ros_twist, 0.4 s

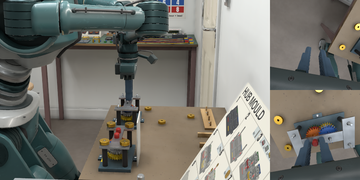R 314 93 87, 0 0 -100, -15 -99 0, 21. L 311 332 151, 1 0 -100, 2 -100 0, 20. Base. Camera 248 -1188 485, 6 96 -28, 100 -7 -1

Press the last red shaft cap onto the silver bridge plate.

right_twist: {linear: {x: 0.016, y: -0.015, z: 0.050}, angular: {x: 0.00, y: 0.00, z: 0.00}}
right_gripper: {position: 0.021}
left_twist: {linear: {x: 0.000, y: 0.000, z: 0.000}, angular: {x: 0.00, y: 0.00, z: 0.00}}
left_gripper: {position: 0.020}
cmd_vel: {linear: {x: 0.000, y: 0.000}, angular: {z: 0.000}}
